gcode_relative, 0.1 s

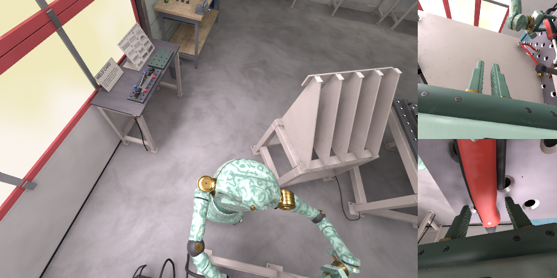R 565 -89 19, -4 -30 -95, 100 7 -7, 62. L 452 358 347, 50 -86 1, -1 -1 -100, 14. Base. Camera 344 -269 1351, -49 0 -87, -15 98 8

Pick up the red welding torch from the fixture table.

G4 P0
